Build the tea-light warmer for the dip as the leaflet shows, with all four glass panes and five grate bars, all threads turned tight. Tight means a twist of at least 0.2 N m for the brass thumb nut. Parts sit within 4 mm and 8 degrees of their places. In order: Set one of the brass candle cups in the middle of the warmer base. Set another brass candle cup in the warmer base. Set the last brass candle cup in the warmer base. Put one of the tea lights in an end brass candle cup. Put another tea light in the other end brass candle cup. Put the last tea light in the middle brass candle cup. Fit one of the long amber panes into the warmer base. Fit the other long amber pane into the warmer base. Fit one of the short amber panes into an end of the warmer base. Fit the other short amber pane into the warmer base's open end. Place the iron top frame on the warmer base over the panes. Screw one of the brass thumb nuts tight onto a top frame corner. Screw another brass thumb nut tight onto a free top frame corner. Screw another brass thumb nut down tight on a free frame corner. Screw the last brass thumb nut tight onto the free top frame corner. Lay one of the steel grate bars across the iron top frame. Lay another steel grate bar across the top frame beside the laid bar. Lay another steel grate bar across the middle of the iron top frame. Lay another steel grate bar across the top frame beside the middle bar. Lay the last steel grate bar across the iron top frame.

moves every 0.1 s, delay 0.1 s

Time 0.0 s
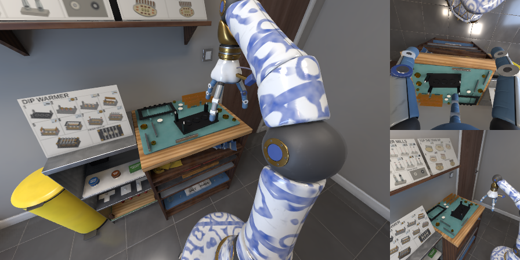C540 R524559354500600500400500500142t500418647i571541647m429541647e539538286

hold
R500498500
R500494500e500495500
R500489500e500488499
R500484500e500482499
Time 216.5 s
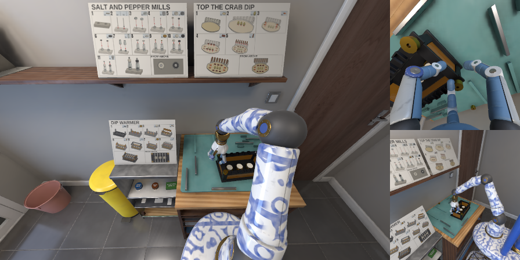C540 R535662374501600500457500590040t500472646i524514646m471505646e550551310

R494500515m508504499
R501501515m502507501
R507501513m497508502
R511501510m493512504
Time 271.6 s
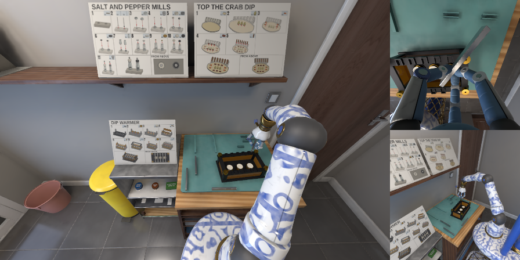C540 R593647386500600508590503457003t500486645i502505645m492505643e565555310

R501493477499481499500
R501497477498481499500
R501500477498480499500
R501507477498481499500
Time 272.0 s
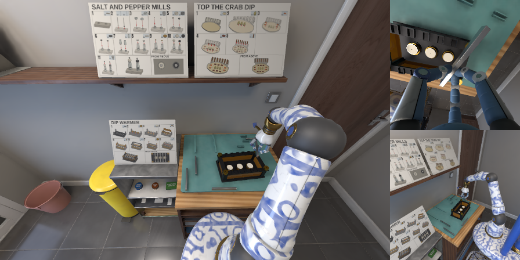C540 R593645376500600506599501485003t500486645i502505645m492505643e564550303

R501513479499483499500
R500519486499489500500e508501496
R500520493499494500500
R500513498
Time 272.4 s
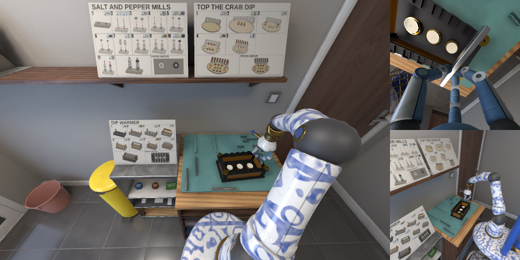C540 R593650368500600505600500508003t500486645i502505645m492505643e566549299

hold
hold
hold
R500504500501498501500
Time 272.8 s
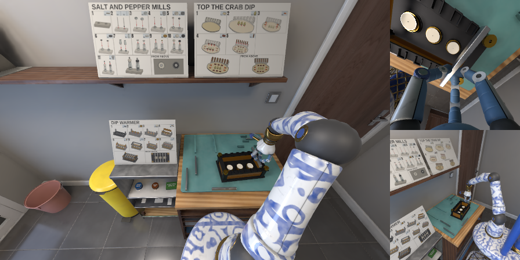C540 R593654367500600504599500510003t500486645i502505645m492505643e567550300

R500509501502495502500
R500511501503494503500
R499511501503495502500
R499508500502497501500
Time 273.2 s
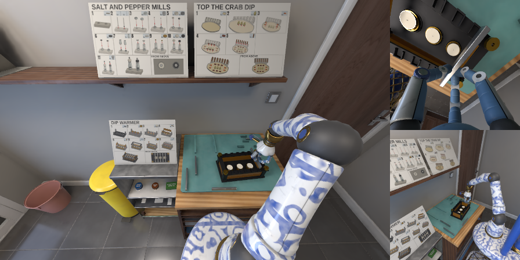C540 R593657367497600506599502516003t500486645i502505645m492505643e569551300

R499506499
R500504499502500501500
R501503499
R501502497
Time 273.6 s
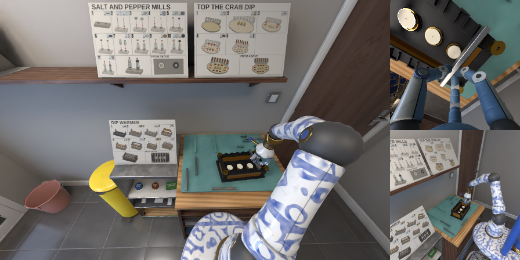C540 R593661367496600509598503519003t500486645i502505645m492505643e571551300

R500501496499500500500
R500501498498500500500
R500501500496500499500
R500502501496500499500
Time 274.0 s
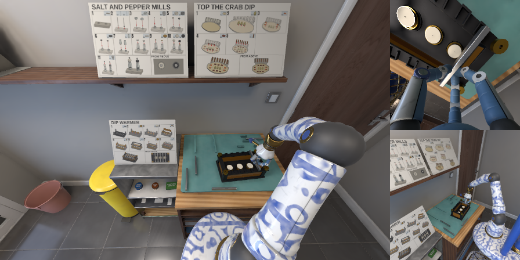C540 R593661366495600508598503519003t500486645i502505645m492505643e571552300

R500502502
R500500501499500500500
hold
hold
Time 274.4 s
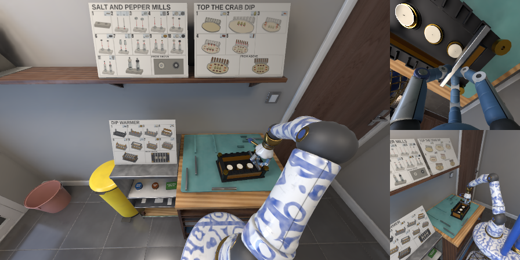C540 R593662367496600504598503519003t500485645i502505645m492505643e571553303

Rt500527483
R500501500t500521488i477483478m523486482
Rt500508497i491494494m509495495
Rt500499500i501500500m499500500
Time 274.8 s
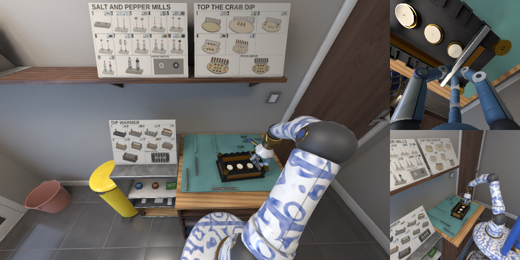C540 R593662367496600503598503519004t500485645i502505645m492505644e571553303

Rt500499500i501501500m499501500
Rt500499500i501500500m499501500
Rt500498499i501500499m499501499
Rt500494499i507503499m495502500
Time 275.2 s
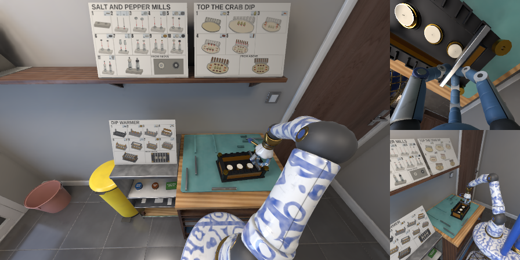C540 R593662367496600503598503519009t500483646i504507646m490506644e571553303

Rt500491500i516506500m493504501
Rt500494501i518506501m493504502
Rt500498501i511503501m494503502
R500498500t500502501i504501501
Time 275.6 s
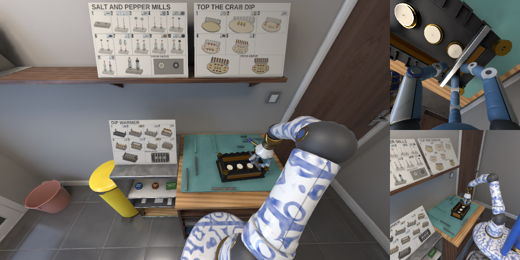C540 R593662367496600503598503519028t500475646i518512646m483510645e571553303

R499489501i500499501
R497479501
R486471501
R473470503499501500500
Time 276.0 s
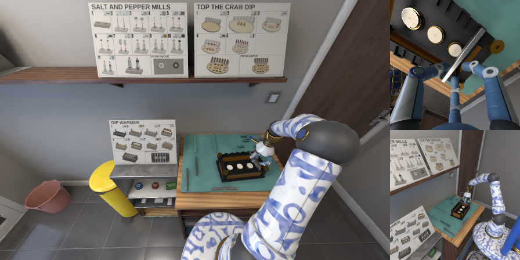C540 R590655367496600504598503518029t500477646i520512647m481511646e568550300

R460478504499502500500
R452489505499503500500
R448499506499503500500
R446504506499503500500
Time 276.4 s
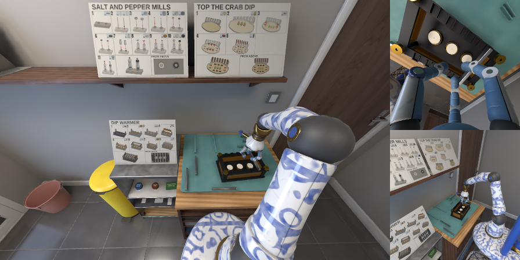C540 R574649369497600503599502515029t500477646i520511647m481511646e560546299

R445508506499503500500e485500508
R446509505499503500500e486502509
R446510506499503500500e484503511
R445510506499502500500e482504513
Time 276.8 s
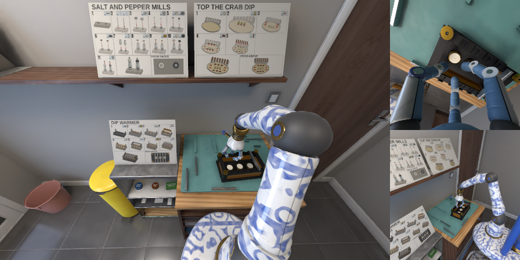C540 R551652372498600501599502511029t500477646i520511647m481511646e553546302

R445510506500502500500e482505514
R446510506500503500500
R448511505500503500500
R449513505499503500500
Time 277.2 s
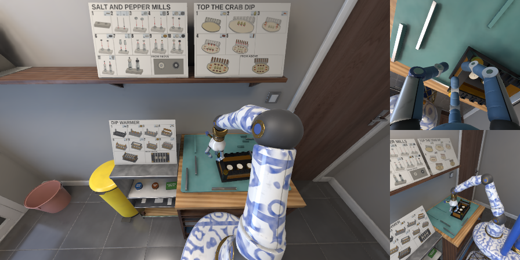C540 R528657375499600501600501507029t500477646i520511647m481511646e545548308

R453516505
R457521505500502500500
R465527503
R474531502500501500500
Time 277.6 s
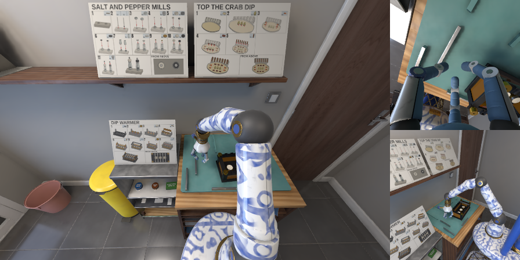C540 R509665377500600499600500503029t500477646i520511647m481511646e536553316

R485529502
R493524501e497512512
R498513500e501506506
R500504500
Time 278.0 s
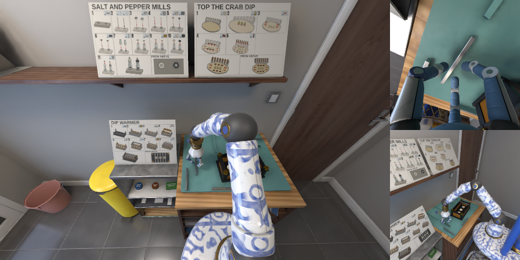C540 R503676378500600499600500503029t500477646i520511647m481511646e531561323

hold
hold
R501505500501501500500
R502510500502502499500
R501512500
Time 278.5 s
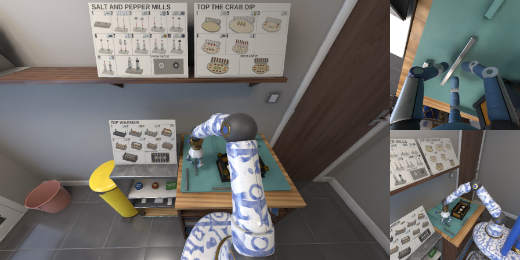C540 R503678378500600500600500502029t500477646i520511647m481511646e530561324

R501511500
R500506500
R500502500
hold
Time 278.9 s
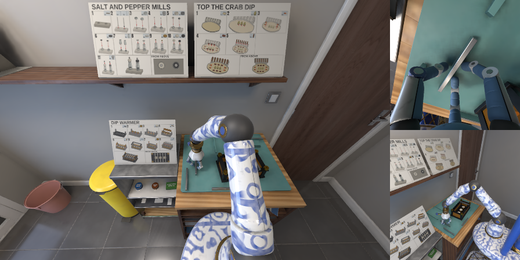C540 R504681378500600501600500501029t500477646i520511647m481511646e530562325

hold
Rt500502500i497499500m501499501
Rt500505500i495498500m503498501
Ri495497500m504498500
Rt500505500i495497500m505497500
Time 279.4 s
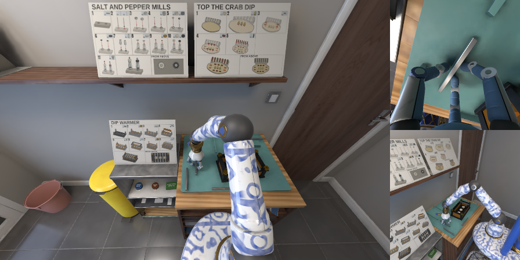C540 R504682378500600501600500501024t500480646i517510647m482510647e530562325

Rt500505500i495497500m505497500
Rt500505500i495497500m505498500
Rt500502500i495497500m505497500
Rt500499499i500499499m505497499
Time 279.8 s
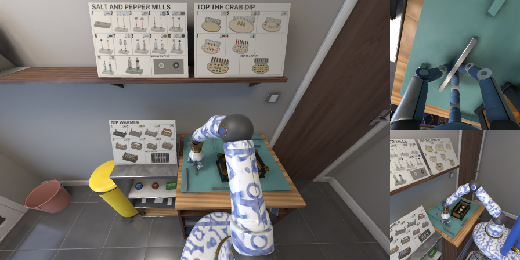C540 R504682378500600501600500501013t500485647i512508648m488508647e530562325

Rt500499499m505496499
Rm506496499
Ri501500500
Rm505496499
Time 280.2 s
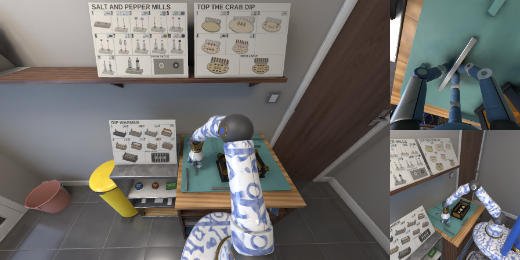C540 R504682378500600501600500501012t500483647i512507646m491506647e530562325

Rt500504498i495497498m506495496
Rt500512494i485491491m515489489
Rt500520490i477486484m523485481
Rt500521488i478487483m521485481
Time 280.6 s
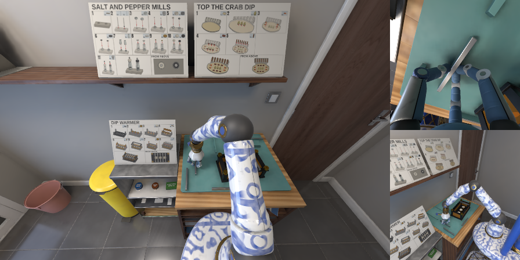C540 R504682378500600501600500501005t500483646i508505644m496505645e530562325

Rt500521489m522485481
hold
R500497500i480488485
R501489500
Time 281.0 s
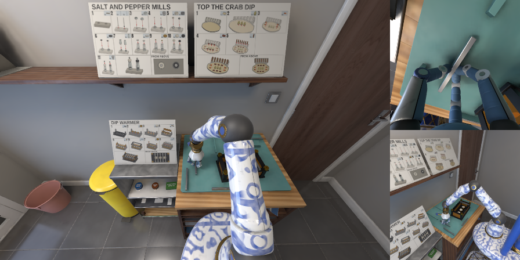C540 R504682378500600501600500501004t500485646i507505644m497505645e530563325

R502480500
R506472499
R511466499
R519465499
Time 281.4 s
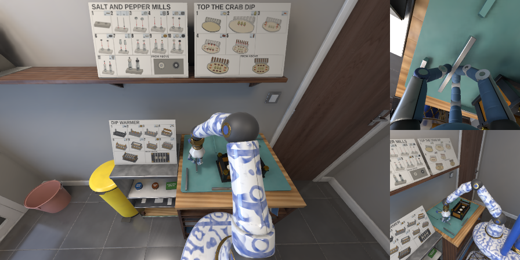C540 R505673377500600501600500501004t500485646i507505644m497505645e531559321

R526468498499499500500
R534473497
R541477496499499500500e522488484
R547481496499498500500
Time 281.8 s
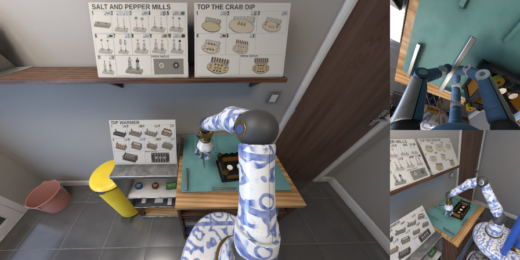C540 R517660376500600501600500502004t500485646i507505644m497505645e537552313

R551485496
R551488496499498499500
R552490496498498499500
R554490496
